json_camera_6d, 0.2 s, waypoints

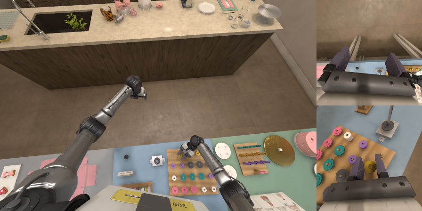R 169 375 833, -61 72 34, -67 -69 27, 31. L -142 -64 808, 0 36 93, 99 14 -5, 94. Base. Camera 1002, 0 -36 -93
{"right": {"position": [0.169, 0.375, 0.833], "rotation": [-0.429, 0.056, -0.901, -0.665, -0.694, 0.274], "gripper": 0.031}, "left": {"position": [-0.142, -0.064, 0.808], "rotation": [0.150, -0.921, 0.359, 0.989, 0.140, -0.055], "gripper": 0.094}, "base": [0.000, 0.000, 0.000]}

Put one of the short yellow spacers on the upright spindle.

{"right": {"position": [0.142, 0.367, 0.793], "rotation": [-0.444, 0.083, -0.892, -0.665, -0.697, 0.266], "gripper": 0.026}, "left": {"position": [-0.142, -0.064, 0.808], "rotation": [0.150, -0.922, 0.358, 0.989, 0.140, -0.054], "gripper": 0.094}, "base": [0.000, 0.000, 0.000]}
